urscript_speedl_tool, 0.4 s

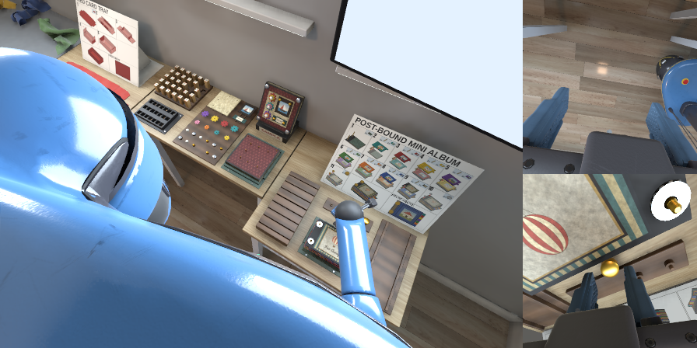R 303 891 283, 26 95 20, -61 0 79, 34. L -467 738 502, 0 100 0, 84 0 -54, 94. Base. Camera 938, 0 88 47, 100 0 0

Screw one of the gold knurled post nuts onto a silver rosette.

speedl(in_tool([0.000, -0.002, 0.003, 0.00, 0.00, -0.01]), a=5) # right
rq_move(163) # right
speedl(in_tool([0.000, 0.000, 0.000, 0.00, 0.00, 0.00]), a=5) # left
rq_move(0) # left
set_base([0.000, 0.000, 0.000])
